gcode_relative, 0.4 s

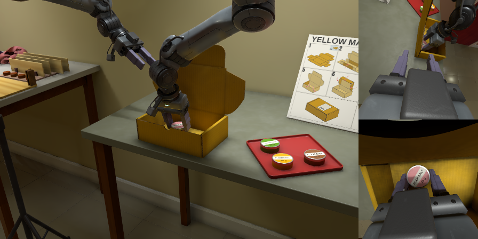R 392 9 26, 33 -1 -94, -1 -100 1, 55. L 468 169 203, -14 -81 -57, -99 11 9, 48. Base. Camera -557 -537 532, 79 45 -41, 48 -88 -5

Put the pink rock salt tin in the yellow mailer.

T1 G91 G1 X0.3 Y-0.4 Z-1.6 A0.0 B0.0 C0.0 S66.3
